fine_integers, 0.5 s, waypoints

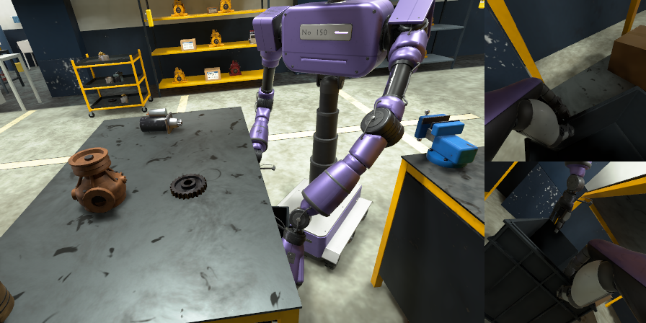R 562 -196 475, 44 5 -90, 74 55 39, 0, tips 26 71 217, 36 96 220, 7 98 219, -22 102 212, -49 98 191. L 903 169 475, 4 -40 -91, -84 -51 19, 0, tips 26 -70 217, 36 -95 219, 7 -96 218, -21 -96 213, -48 -95 191. Camera 1525 625 1539, -65 -57 -50, -63 78 -7
56199,-19629,47460,12886,24157,3622,29,2590,7053,21702,3584,9579,21974,713,9825,21853,-2202,10247,21188,-4872,9813,19113,90301,16946,47495,24422,-13217,3253,0,2579,-6950,21691,3599,-9476,21919,677,-9649,21845,-2149,-9626,21275,-4801,-9497,19121

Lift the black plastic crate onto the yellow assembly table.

57332,-12299,52449,12307,24579,3964,0,3049,10271,20413,3480,7553,21188,720,9000,21529,-2176,10022,21102,-4751,9524,19046,89323,26296,52678,24774,-12451,3374,56,3018,-10200,20300,3489,-7596,21158,741,-8783,21468,-2090,-9192,21107,-4810,-9438,19122
